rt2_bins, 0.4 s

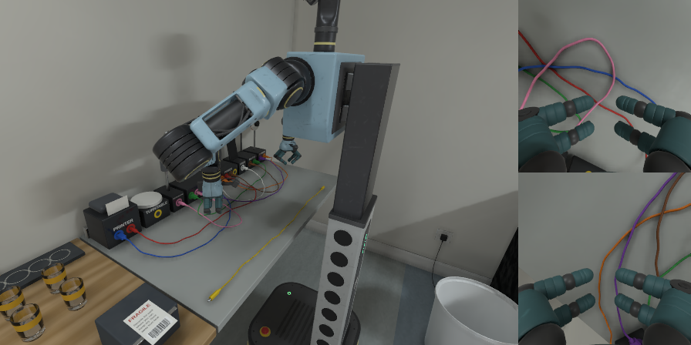R 303 -351 58, -3 2 -100, 62 79 0, 23, tips 19 -20 109, 19 20 109, -19 20 109, -19 -20 109. L 313 208 57, -2 -4 -100, -58 81 -2, 24, tips 19 20 109, 19 -20 109, -19 -20 109, -19 20 109. Base. Camera -232 823 566, 47 -79 -40, -85 -52 2

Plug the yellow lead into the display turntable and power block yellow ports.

0 70 149 124 128 130 66 201 128 128 128 128 128 128 128 128 128 128 128 128 75 188 124 128 129 188 201 128 128 128 128 128 128 128 128 128 128 128 128 128 128 128
